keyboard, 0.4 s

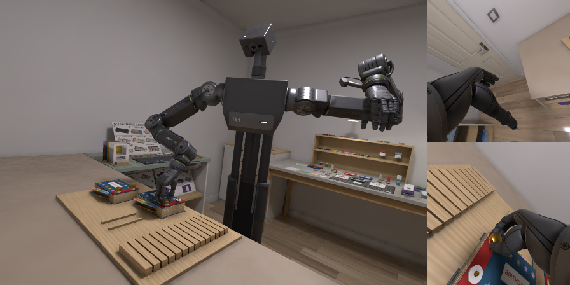R -143 325 795, 1 100 -1, -60 0 -80, 18, tips 11 25 104, 21 54 105, 5 57 105, -8 36 47, -19 35 43. L 429 -18 609, 0 100 0, 29 0 96, 81, tips 13 10 103, 18 -89 104, 3 -90 105, -11 -90 102, -24 -88 86. Base. Camera 400, 1 12 99, 99 -10 0

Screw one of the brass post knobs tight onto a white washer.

R> z4 thumb -3 -14 3 index 1 8 1 middle 0 12 3
